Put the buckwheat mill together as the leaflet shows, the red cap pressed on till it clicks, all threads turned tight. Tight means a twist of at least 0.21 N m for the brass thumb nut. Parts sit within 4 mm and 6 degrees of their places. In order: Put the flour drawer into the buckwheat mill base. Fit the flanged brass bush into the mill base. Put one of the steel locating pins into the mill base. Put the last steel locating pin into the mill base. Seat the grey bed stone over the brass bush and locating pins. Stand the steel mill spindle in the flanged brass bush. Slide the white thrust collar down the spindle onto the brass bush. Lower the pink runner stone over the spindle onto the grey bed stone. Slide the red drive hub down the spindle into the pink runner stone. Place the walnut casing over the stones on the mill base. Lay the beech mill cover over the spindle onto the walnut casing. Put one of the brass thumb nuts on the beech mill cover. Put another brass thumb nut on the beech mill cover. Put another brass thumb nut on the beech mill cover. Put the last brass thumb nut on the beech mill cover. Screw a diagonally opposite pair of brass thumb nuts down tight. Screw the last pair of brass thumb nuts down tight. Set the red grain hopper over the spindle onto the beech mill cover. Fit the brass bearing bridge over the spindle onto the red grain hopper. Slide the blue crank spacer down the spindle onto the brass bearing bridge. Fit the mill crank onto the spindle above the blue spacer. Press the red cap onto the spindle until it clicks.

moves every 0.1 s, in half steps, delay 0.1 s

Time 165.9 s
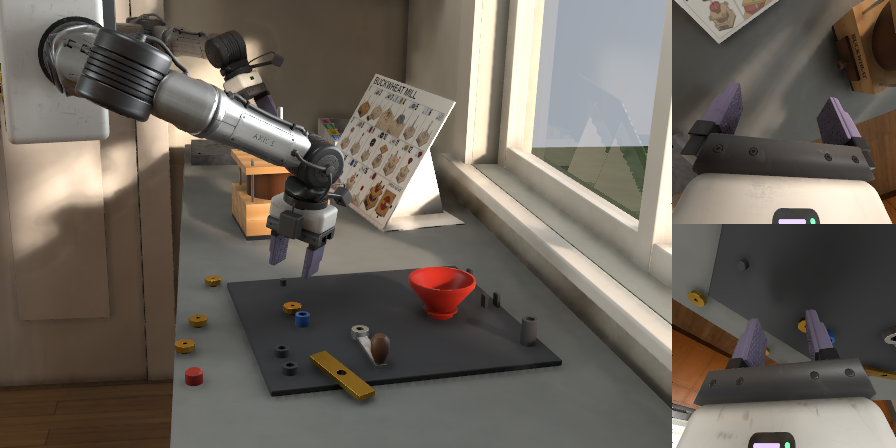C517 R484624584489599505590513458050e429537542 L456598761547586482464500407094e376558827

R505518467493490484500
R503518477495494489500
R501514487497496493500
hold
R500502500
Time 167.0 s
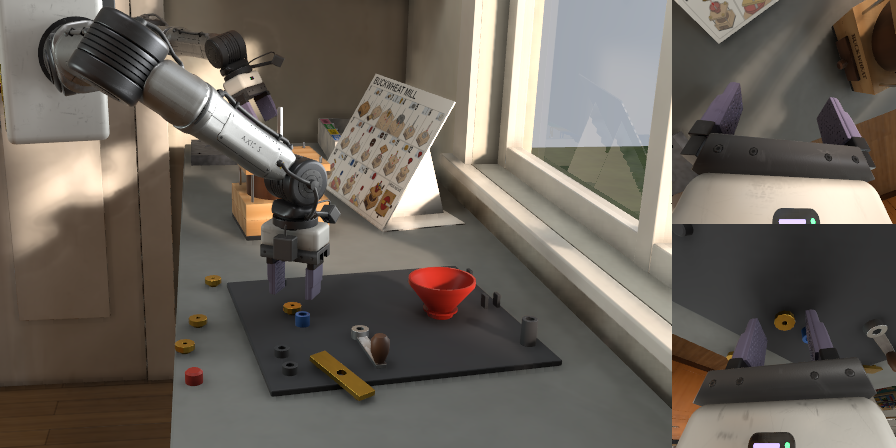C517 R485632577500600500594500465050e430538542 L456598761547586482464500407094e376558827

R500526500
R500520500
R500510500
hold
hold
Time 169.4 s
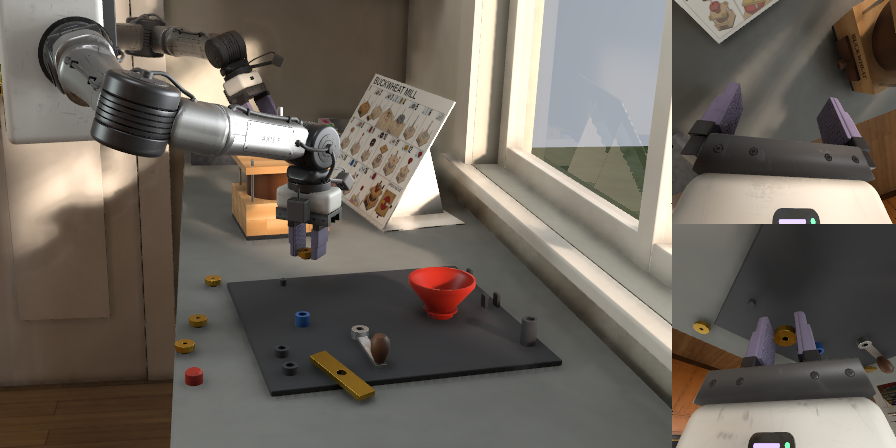C517 R490620604500600500590500457027e436561545 L456598761547587482464500407094e376558827

R516464606500508500500
R514464605500508500500
R510466607500508500500
R508464606500508500500e572538580
R506464607500508500500e575504576
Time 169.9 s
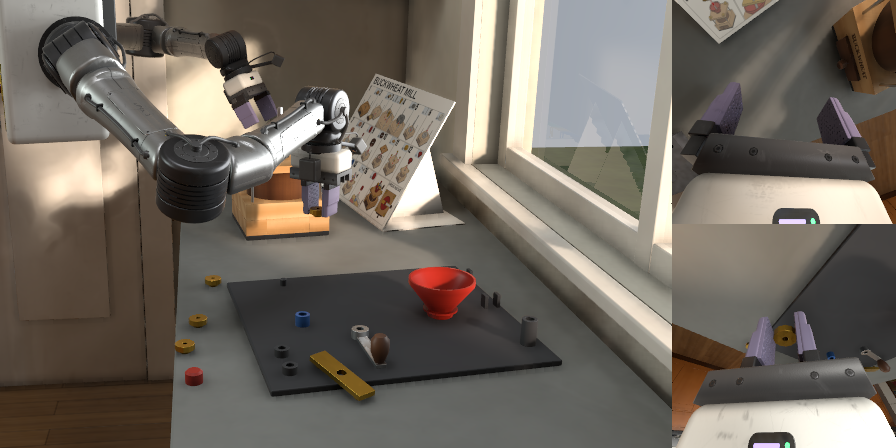C517 R493610633500600500587500451027e453581564 L456598761547587482464500407094e376558827

R505462605500508500500e574484574
R500464605503508501500e571474576
R497464606503508501500e568462575
R494462605500508500500e564456581
R494462605500508500500e560446581
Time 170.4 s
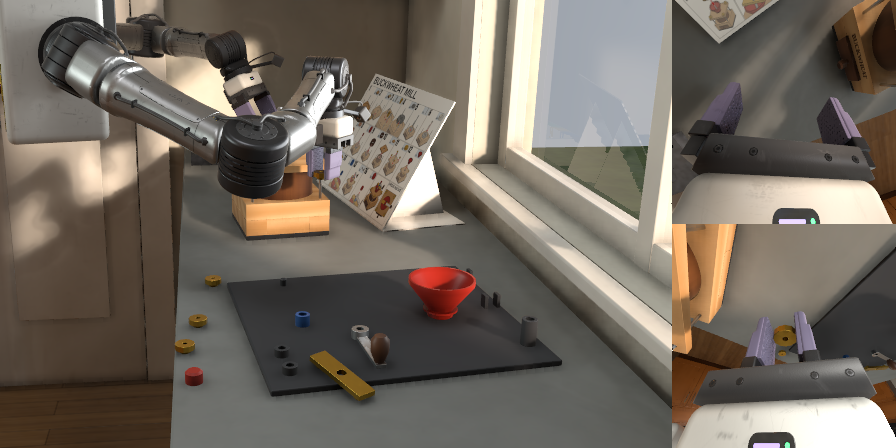C517 R493600661500600500583500444027e472574584 L456598761547587482464500407094e376558827

R491462604500508500500e553438581
R487462604502508499500e546438585
R485462605502508499500e538452590
R483464604501508502500e531450596
R481464605501508502500e524458599
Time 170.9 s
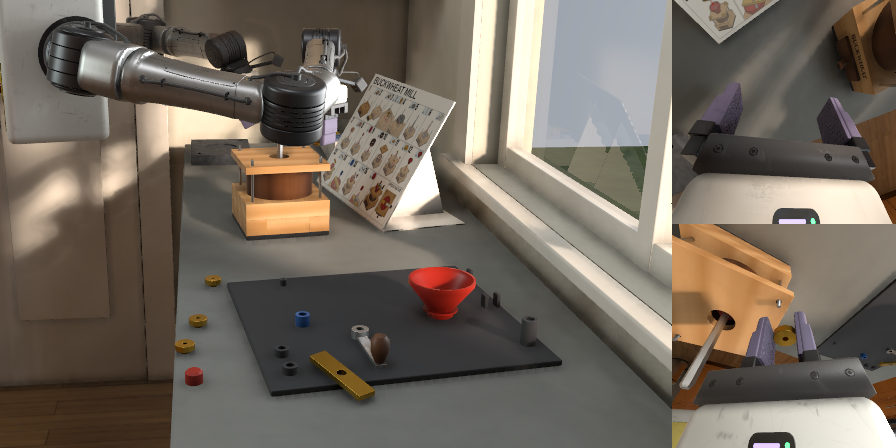C517 R490590688500600500578500438027e484559608 L456598761547587482464500407094e376558827

R479466606502508499500e517468602
R476476605500508500500
R476494598500508500500
R481516590502506499500
R486540563502504499500
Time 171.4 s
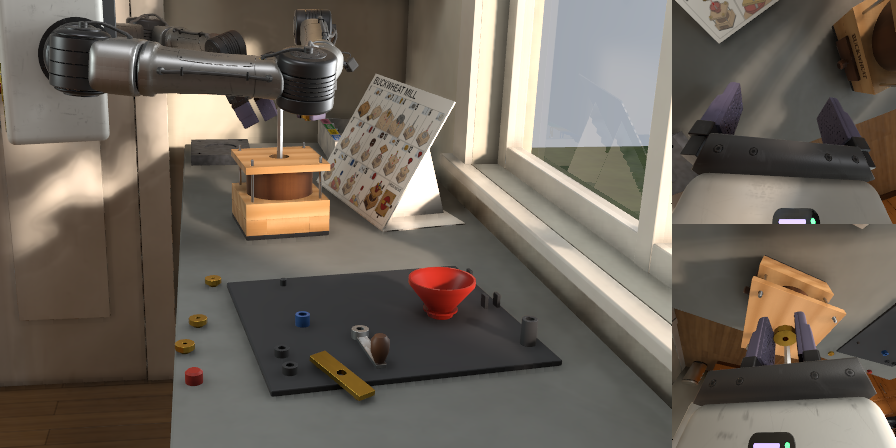C517 R485587715500600500574500433027e486555634 L456598761547587482464500407094e376558827

R492550536
R496546515500502500500
R498534505
R500518500
hold
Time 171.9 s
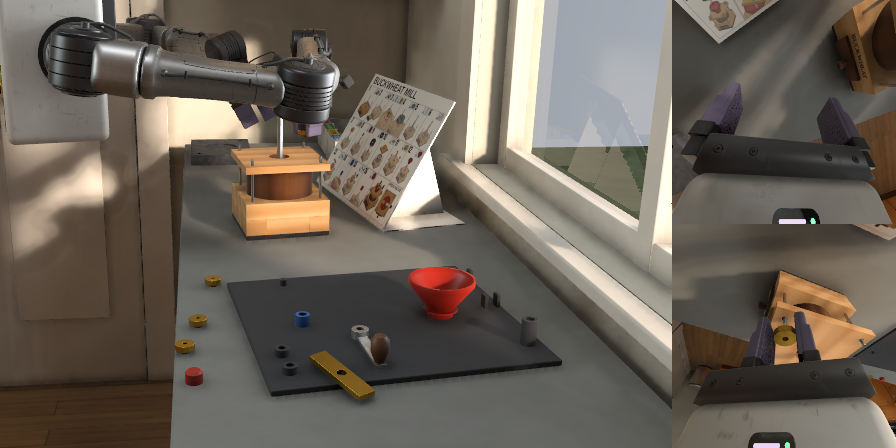C517 R483597720500600500573500431027e485560639 L456598761547587482464500407094e376558827

hold
hold
R500506500
R498510501
R498512501
R498510501502500499500
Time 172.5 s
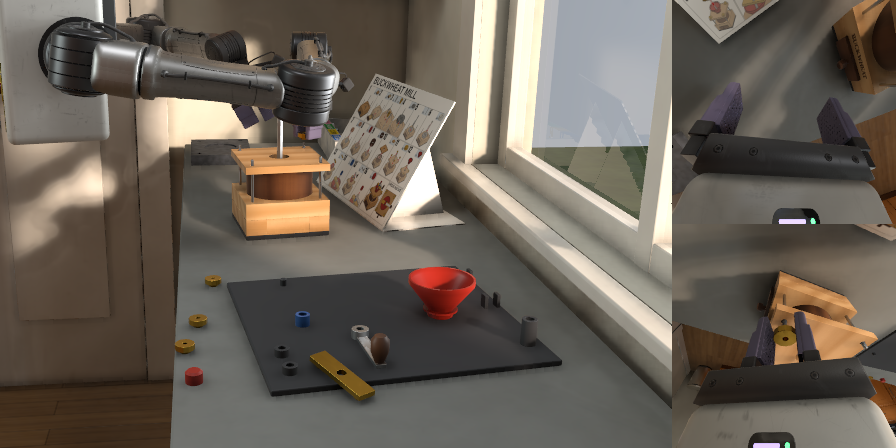C517 R483598720500600500573500431027e485561639 L456598761547586482464500407094e376558827

R500510500
R502508499
R500510500
R500510500
R500508500
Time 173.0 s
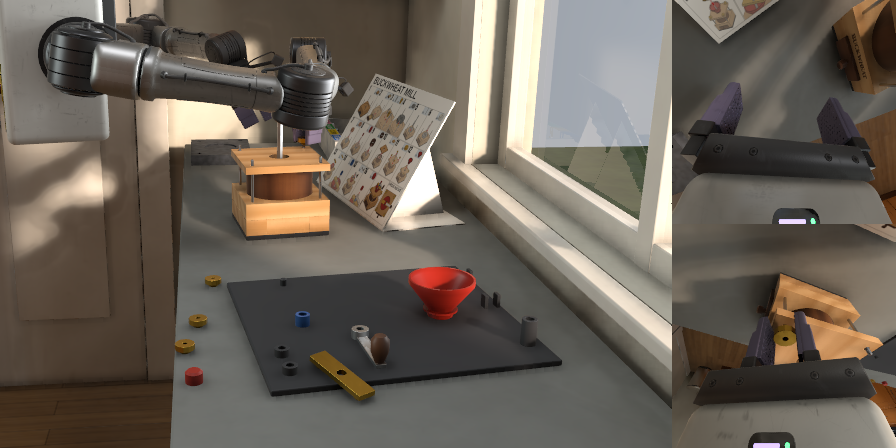C517 R483601720500600501573500431027e485563638 L456598761547586482464500407094e376558827

hold
hold
R500502500500500500512
hold
hold
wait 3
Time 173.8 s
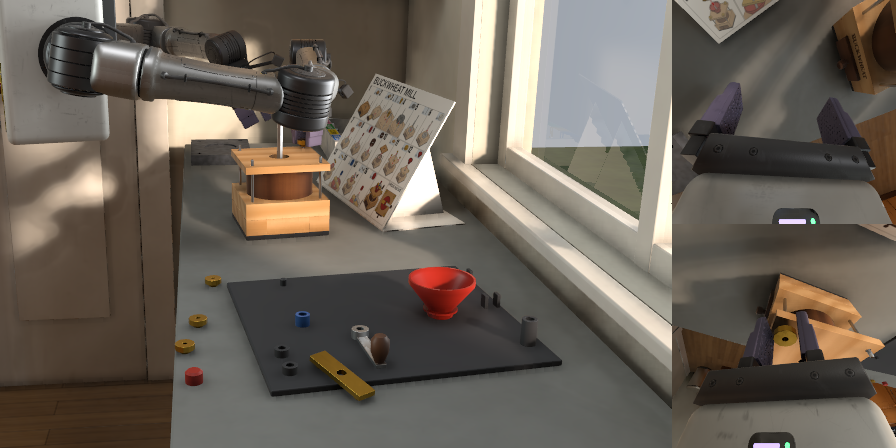C517 R483601720500600500573500431039e484563638 L456598761547587482464500407094e376558827

R500488500 L502498499500496500500
R500468500 L503494497500490500500
R501450502 L506488493500484500500
R501440502 L507484490500478500500
R500446500 L509484490500474500500
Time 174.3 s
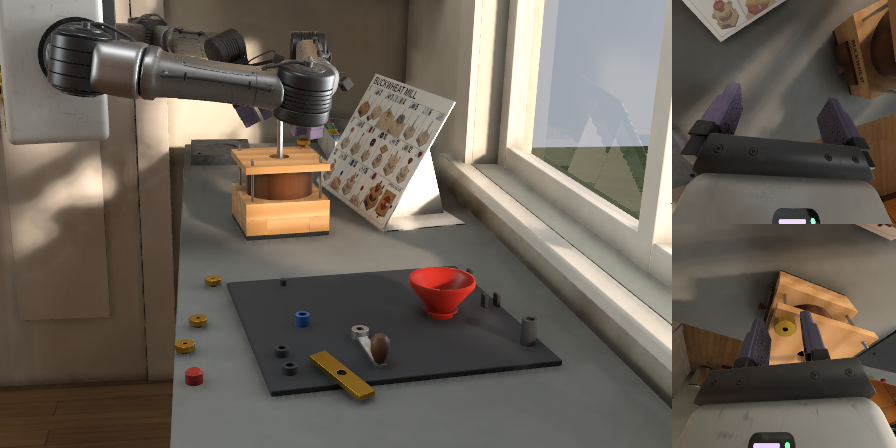C517 R483594720500600501573500431039e485559639 L457596760548587486473500404094e379558826

R500460500e503470501 L507486490500478500500
R500476500e502478504 L506488493500482500500
L503492497500488500500
L501496497500492500500
hold
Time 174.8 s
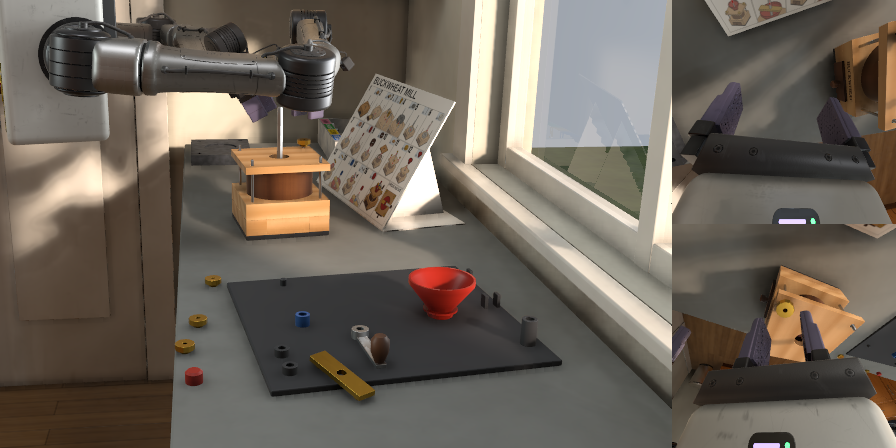C517 R483586720500600500573500431039e485554639 L458593759550587494489500401094e384557824

hold
hold
B496501500
B484503500
B469506500
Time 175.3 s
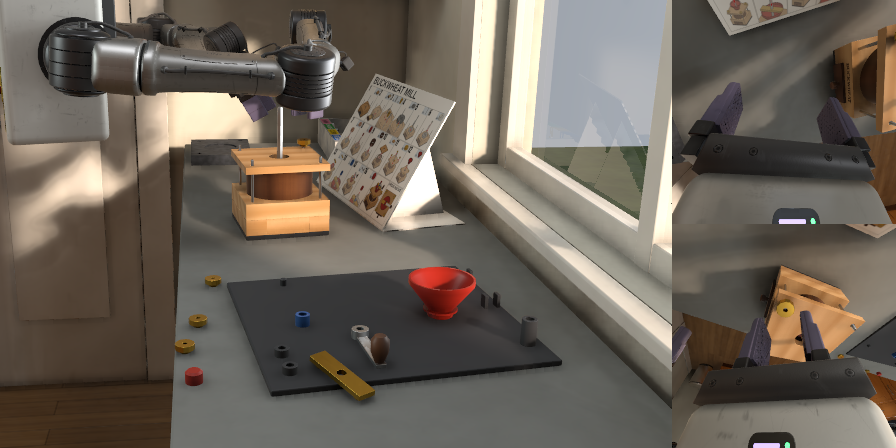C517 R482586720500600501573500431039e483554639 L457592758550586495490500401094e381557824

B459509501
B460509501
R498500501 B471506500
L509496500
hold
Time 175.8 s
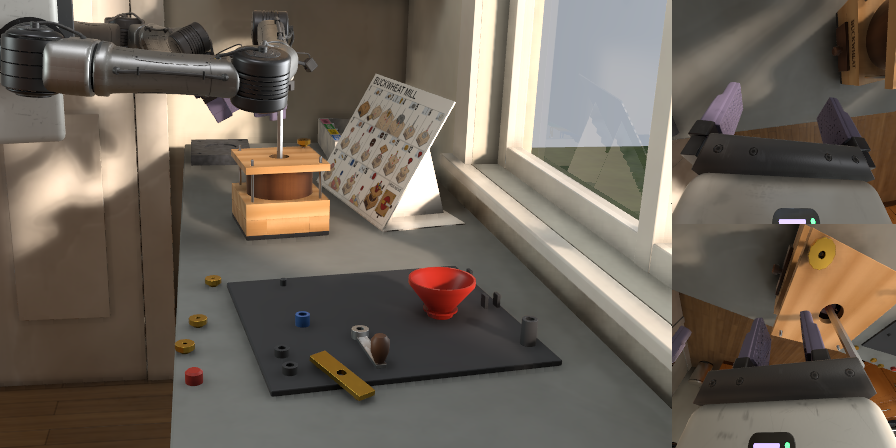C517 R463587717500600500573500432039e466554636 L438593755550587495490500401094e365557821

hold
hold
hold
hold
hold
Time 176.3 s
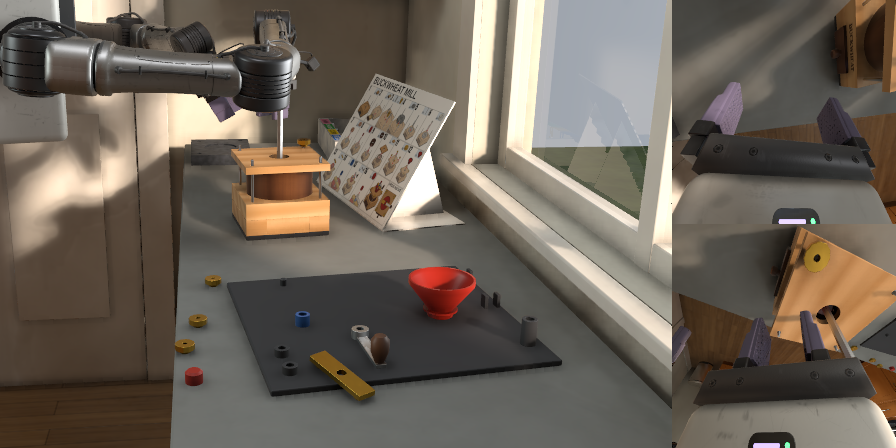C517 R465587717500600500573500432039e467554636 L440593755550587495490500401094e365557821

hold
hold
R499478498500500500511
R499454494e503458497
R498432481500504500500e503436481 Le500500500
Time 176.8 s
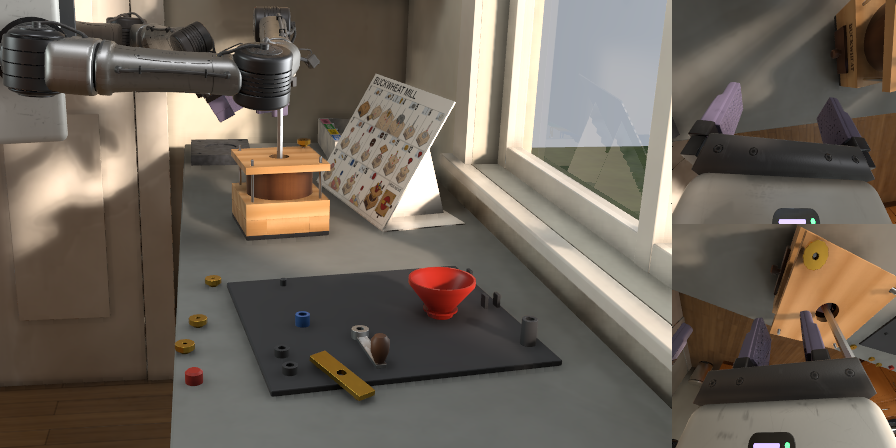C517 R465582717500600500573500432039e467551636 L440593756550587495490500401094e365557821

R496424460500508500500e503428462
R490444432500512500500e501436434
R487480412500516500500
R484514400498516501500
R482534401499516503500
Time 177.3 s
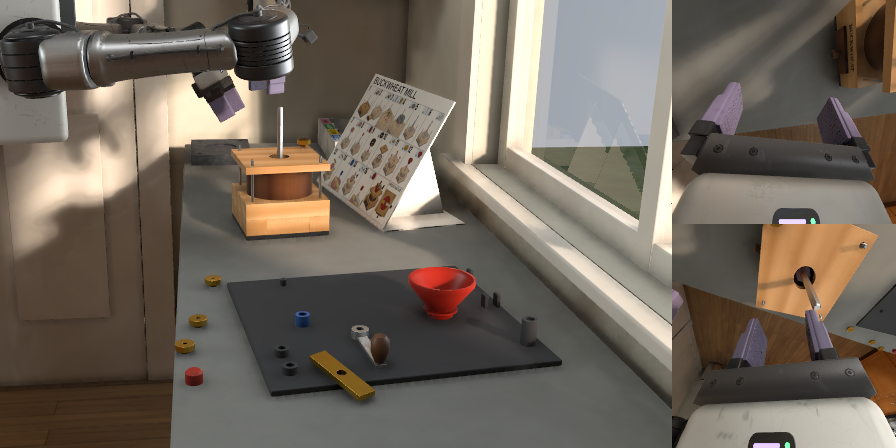C517 R462572699501600500565500424050e468540618 L440593755550586495490500401094e365557821

R484550404501518502500
R486556408500518500500
R486558408498516501500
R486558408498516501500
R486558408500516500500e464524404
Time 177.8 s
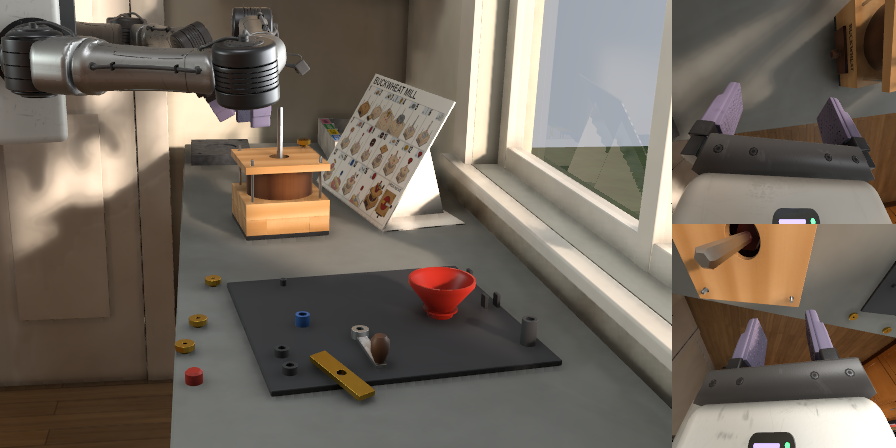C517 R458586674500600500552500415050e463549593 L440593756550586495490500401094e365557821

R486558410500516500500
R486558410498516501500
R485558411498516501500
R484556409500516500500
R486556408500516500500
